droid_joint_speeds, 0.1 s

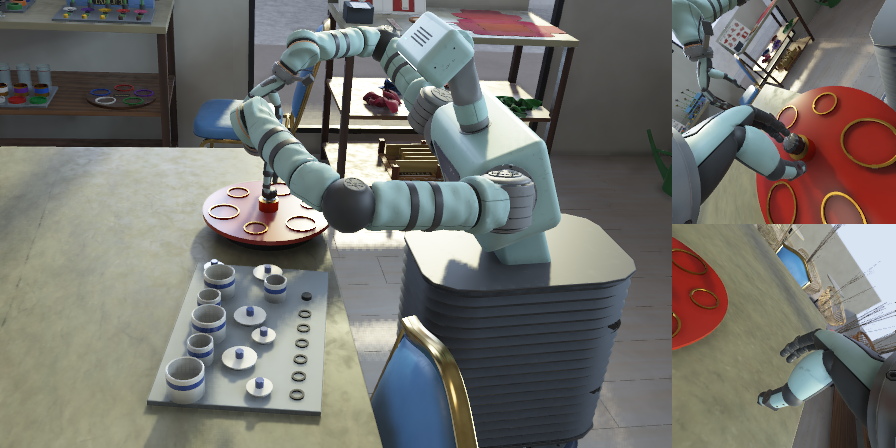R joints 127 107 -90 119 -113 74 -161, 558 -334 151, 0 0 -100, 100 9 0, 57, tips 13 4 105, 17 74 105, 3 74 105. L joints 112 40 -63 80 143 -88 -18, 559 -48 118, 0 0 -100, 29 96 0, 41, tips 13 -13 104, 17 -66 106, 3 -66 105. Torso joints 66. Base. Camera 676 1303 765, -17 -86 -48, -99 16 7

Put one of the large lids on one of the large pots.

[-0.01, 0.01, 0.00, -0.01, 0.01, -0.02, -0.01, 0.29, 0.000, 0.000, 0.000, 0.000, 0.000, 0.000, 0.000, 0.000, 0.000, -0.10, 0.53, -0.02, 0.59, -0.38, 0.42, 0.55, 0.61, -0.001, -0.013, -0.004, 0.000, 0.018, 0.000, 0.000, 0.017, -0.004, 0.000, 0.000, 0.000, 0.00]
